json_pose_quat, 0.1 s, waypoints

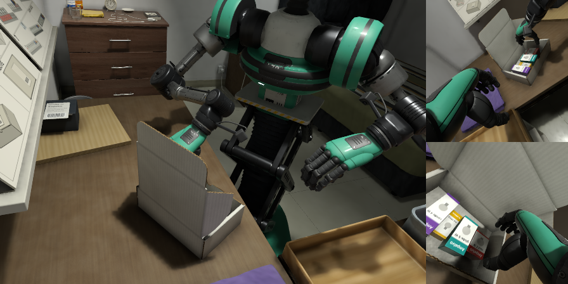R 477 -75 870, 4 -22 -98, 99 -11 6, 71, tips 15 4 125, 21 90 126, 4 90 125, -13 90 122, -28 92 108. L 395 261 990, 6 -17 -98, -74 65 -15, 57, tips 15 -11 124, 22 -84 126, 4 -83 126, -12 -83 121, -28 -85 109. Base. Camera 976 294 1402, -73 -40 -56, -54 83 11
{"right": {"position": [0.477, -0.075, 0.870], "rotation": [0.094, 0.743, 0.660, -0.058], "gripper": 0.071, "thumb": [0.015, 0.004, 0.125], "index": [0.021, 0.090, 0.126], "middle": [0.004, 0.090, 0.125], "ring": [-0.013, 0.090, 0.122], "little": [-0.028, 0.092, 0.108]}, "left": {"position": [0.395, 0.261, 0.990], "rotation": [0.009, 0.407, -0.909, 0.088], "gripper": 0.057, "thumb": [0.015, -0.011, 0.124], "index": [0.022, -0.084, 0.126], "middle": [0.004, -0.083, 0.126], "ring": [-0.012, -0.083, 0.121], "little": [-0.028, -0.085, 0.109]}, "base": [0.000, 0.000, 0.000]}

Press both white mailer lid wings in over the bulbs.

{"right": {"position": [0.476, -0.075, 0.870], "rotation": [0.096, 0.742, 0.661, -0.062]}, "left": {"position": [0.394, 0.260, 0.991], "rotation": [0.010, 0.406, -0.910, 0.090], "middle": [0.005, -0.083, 0.124]}}
